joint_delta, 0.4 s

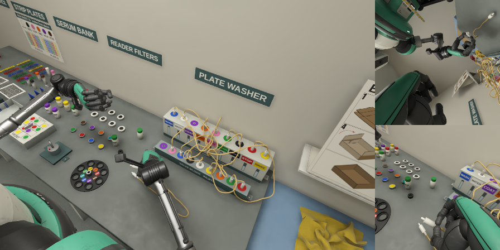R joints 24 33 -50 118 31 -60 46, 387 28 78, -13 38 -92, 93 36 2, 0, tips 18 37 106, 20 52 108, 7 44 65, -10 42 58, -22 41 53. L joints 16 40 -2 90 134 -84 -170, 475 201 274, 64 -76 9, 76 65 -1, 6, tips 18 -32 107, 18 -62 108, 6 -43 74, -9 -40 66, -21 -39 60. Torso joints 353. Base. Camera 77 -306 754, 63 32 -70, 51 -86 7

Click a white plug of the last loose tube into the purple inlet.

R732338335298416407255500t502514492i502488492m500500501r500500500l500500500 L499500500503500501501499t500500500i500500500m500500500r500500500l500500500
